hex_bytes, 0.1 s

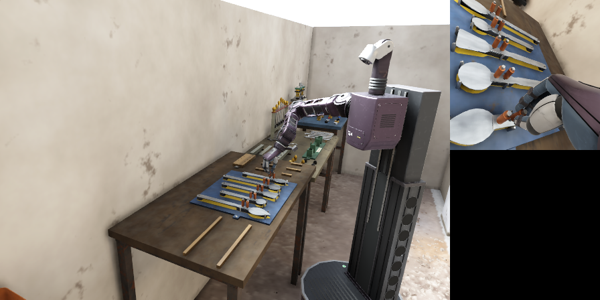R 231 579 1385, 0 100 0, -92 0 -38, 4, tips 12 31 104, 20 48 106, 5 47 105, -9 36 47, -18 35 42. Base. Camera 1462, 0 32 95, 100 -1 0

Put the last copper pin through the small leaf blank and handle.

8037F9828800800800FFF800800800800800800800800800800800800800800800800800800
